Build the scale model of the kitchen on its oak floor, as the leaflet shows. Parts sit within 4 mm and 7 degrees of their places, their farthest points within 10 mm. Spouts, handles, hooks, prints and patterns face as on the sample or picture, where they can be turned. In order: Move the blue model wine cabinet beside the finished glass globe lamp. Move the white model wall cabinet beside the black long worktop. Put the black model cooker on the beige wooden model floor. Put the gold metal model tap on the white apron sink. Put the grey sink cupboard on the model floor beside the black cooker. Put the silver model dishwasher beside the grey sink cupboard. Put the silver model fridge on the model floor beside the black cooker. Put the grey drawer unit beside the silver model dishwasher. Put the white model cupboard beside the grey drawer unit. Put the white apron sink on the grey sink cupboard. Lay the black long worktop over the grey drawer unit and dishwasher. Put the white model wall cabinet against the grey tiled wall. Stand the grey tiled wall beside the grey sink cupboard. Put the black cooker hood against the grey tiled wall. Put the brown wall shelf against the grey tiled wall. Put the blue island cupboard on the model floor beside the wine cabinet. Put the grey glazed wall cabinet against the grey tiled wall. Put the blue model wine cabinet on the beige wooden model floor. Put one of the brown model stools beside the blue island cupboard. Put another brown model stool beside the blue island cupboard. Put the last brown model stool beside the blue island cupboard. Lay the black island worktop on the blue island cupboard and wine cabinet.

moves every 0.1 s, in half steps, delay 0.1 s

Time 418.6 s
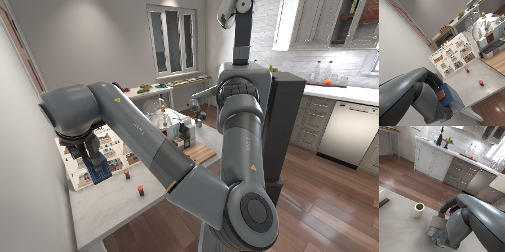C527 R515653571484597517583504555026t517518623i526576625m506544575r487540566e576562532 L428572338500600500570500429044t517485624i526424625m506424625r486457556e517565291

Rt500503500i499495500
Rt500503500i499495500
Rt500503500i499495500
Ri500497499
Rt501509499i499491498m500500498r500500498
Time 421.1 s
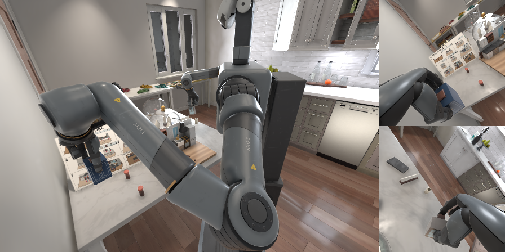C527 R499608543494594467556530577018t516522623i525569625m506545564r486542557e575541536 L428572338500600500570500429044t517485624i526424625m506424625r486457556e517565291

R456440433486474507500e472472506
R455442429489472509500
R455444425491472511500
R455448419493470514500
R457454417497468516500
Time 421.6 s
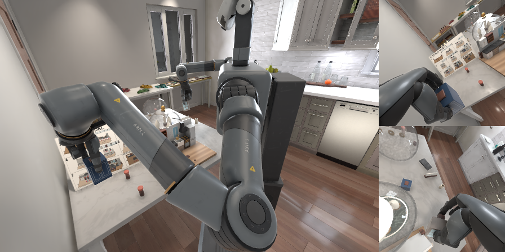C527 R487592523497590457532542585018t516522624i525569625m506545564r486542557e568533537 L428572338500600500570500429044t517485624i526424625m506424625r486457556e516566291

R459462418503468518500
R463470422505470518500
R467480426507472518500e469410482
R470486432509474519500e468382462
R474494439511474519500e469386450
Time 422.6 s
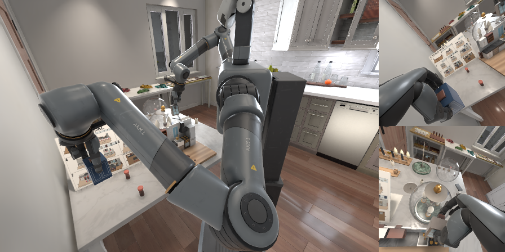C527 R471585486489595472473525593018t516522624i525569625m506545564r486542557e548490521 L428572338500600500570500429044t517485624i526424625m506424625r486457556e517565291

R487548453519478513500e417486459
R489562455519478511500e406512472
R490570465513484509500e412554504
R491568479508490507500e432582530
R496558492e456578533
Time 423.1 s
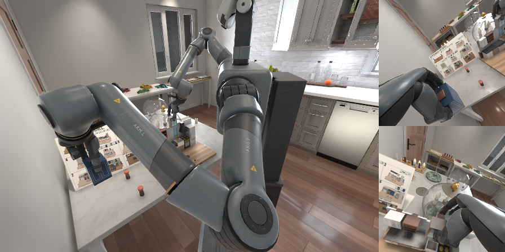C527 R467601474484597484454506589018t516522624i525569625m506545564r486542557e525492513 L427572338500600500570500429044t517485624i526424625m506424625r486457556e517565291

R500544502e477556523
R502524506e493530512
R504508502
hold
hold
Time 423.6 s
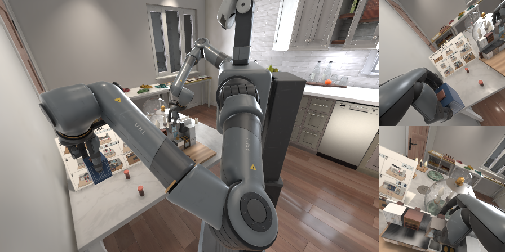C527 R467609474482597485453505588018t516522624i525569625m506545564r486542557e518504518 L428572339500600500570500429044t517485624i526424625m506424625r486457556e516566291

hold
hold
hold
hold
hold
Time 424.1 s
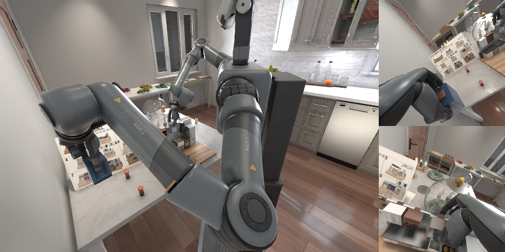C527 R467609474482597485454505588018t516522624i525569625m506545564r486542557e519504518 L428572339500600500570500429044t517485624i526424625m506424625r486457556e516566291

R500500500
hold
hold
hold
R502486500
R502472500e516484503
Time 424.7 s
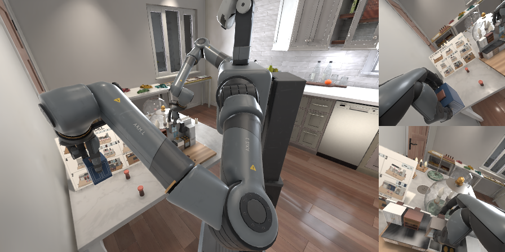C527 R467609474483597485454505588018t516522624i525569625m506545564r486542557e519504518 L428572339500600500570500429044t517485624i526424625m506424625r486457556e516566291

R500478500e512484499 Lt501478496
hold
hold
hold
hold
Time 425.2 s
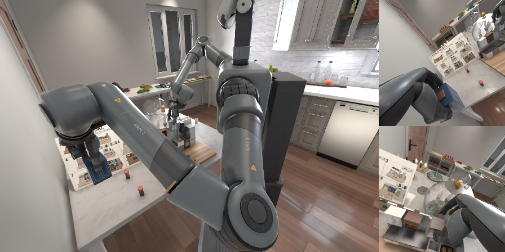C527 R467605474483597485454505588018t516522624i525569625m506545564r486542557e521502518 L428572338500600500570500429044t517485624i526424625m506424625r486457556e517566291

hold
L502500500
R502498500 L502506500
Re512510505 L500512500e500512500
R500498500e521518509 L500520500e498520498
Re525522508 L500524500e498526500
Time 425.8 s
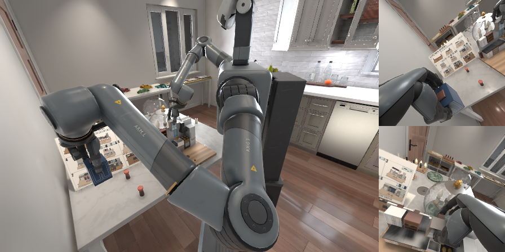C527 R467605474482597485453505588018t516522624i525569625m506545564r486542557e522503518 L428574338500600500570500429044t517485624i526424625m506424625r486457556e517567291

Re525522510 L500528500e500530500
Re527528510 L502534500e500536500
Re529532510 L502538500e500538500
R500498500e529534510 L500538500e500540500
Re527534510 L500538500e498540500
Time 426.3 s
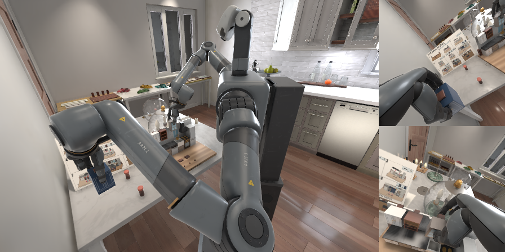C527 R467605474483597485453505588018t516522624i525569625m506545564r486542557e528510521 L428582338500600500570500429044t517485624i526424625m506424625r486457556e517576291

Re527536510 L500538500e500540500
Re525536508 L500536502e500536500
Re520532507 L500530500e500532500
R500500500e516526505 L502528500e500528500
R500502500e512522505 L502522500e500524500
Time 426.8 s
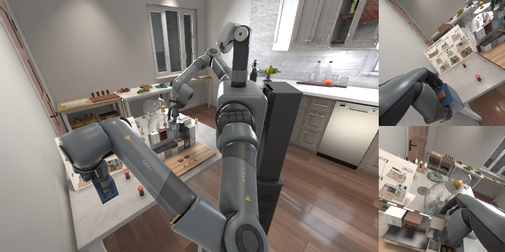C527 R467605474482597485453505588018t516522624i525569625m506545564r486542557e535520523 L428593338500600500570500429044t517485624i526424625m506424625r486457556e517586291

Re508516503 L500516500e500518502
L500510500
hold
hold
hold
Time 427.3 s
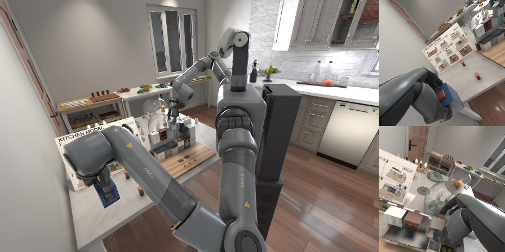C527 R467605474482597485453505588018t516522624i525569625m506545564r486542557e537523524 L428597338500600500570500429044t517485624i526424625m506424625r486457556e517590291

R482502507496502496500t505519495
R465504512492502495500t505521494i498480493e494494492 Lt503478496
R465504510492502495500i498479493
R476504507494502496500
R490518505496502498500 L500498500
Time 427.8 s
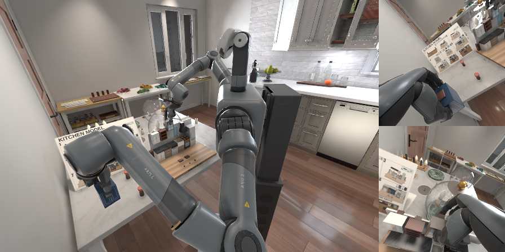C527 R461606476486597481455511589018t517522623i525569625m506545564r486542557e535522523 L428597338500600500570500429044t517485624i526424625m506424625r486457556e517590291

R498530502
R498526504
R496516504
R496514504
R498516504502500502500
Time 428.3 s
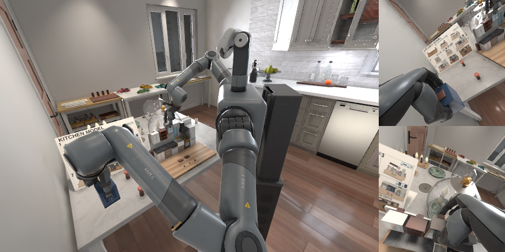C527 R460611476486597479455513589019t517520623i525567625m506545564r486542557e532523522 L428597338500600500570500429044t517485624i526424625m506424625r486457556e517590291

R498518504
R498520504i498483494
R498516504502502500500
hold
hold
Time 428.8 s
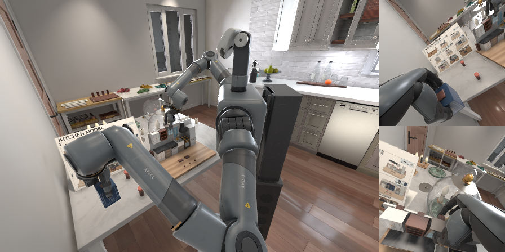C527 R460615476485597481455511589020t516519623i525566624m506545564r486542557e530522520 L428597338500600500570500429044t517485624i526424625m506424625r486457556e517590291

hold
R497510508500498498500t506534490i498475490
R495518510502496496500t506538488i498472488
R497524508t506539487
R498524504502500500500t506538488
R500520502502500502500
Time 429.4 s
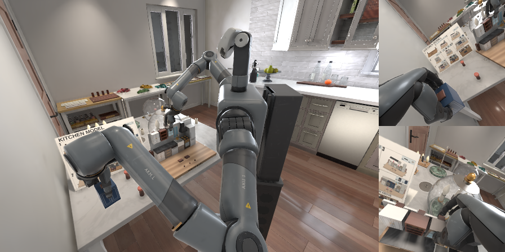C527 R460617476487597481454511588019t516519623i525565624m506545564r486542557e528523520 L428597338500600500570500429044t517485624i526424625m506424625r486457556e517590291

R502518500504500502500t507538487
R502518498
Rt504537488i497470486
R500518502500500498500
hold
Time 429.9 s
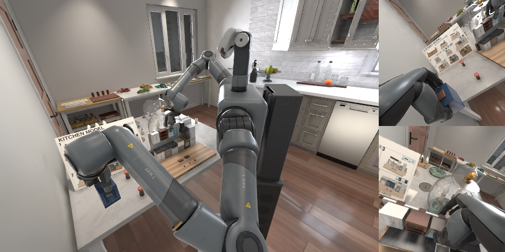C527 R461618476485597483454508588018t516521623i525566624m506545564r486542557e527522519 L428597338500600500570500429044t517485624i526424625m506424625r486457556e517590291

R502516502t503528493i498476491
R502510502t501510499i499492498
R502506500500498500500t500499500i500501500
R502504500t500499500 Lt501478496
Rt500499500i500502500
